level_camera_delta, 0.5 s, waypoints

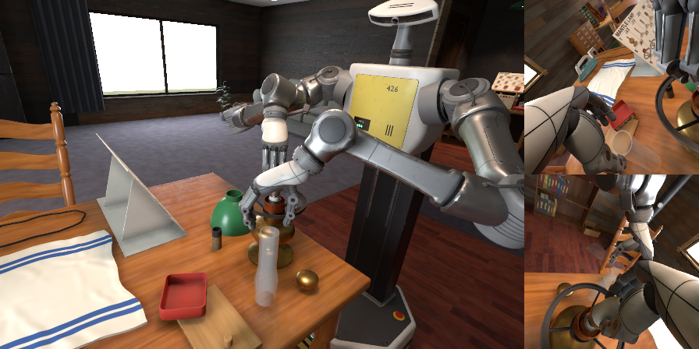R 54 296 688, -1 100 0, -7 0 -100, 31, tips 15 27 134, 25 74 135, 6 75 135, -11 70 132. L 33 330 520, 0 100 0, 100 0 0, 58, tips 13 -14 134, 25 -88 135, 6 -88 135, -11 -89 132. Base. Camera 1317, 2 40 92, 100 -5 0

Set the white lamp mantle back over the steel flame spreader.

R500512499500500501486t499516496i499490497m501494498r500500500 L500500500500500500501t500500500i500500500m500500500r500500500 B500500500
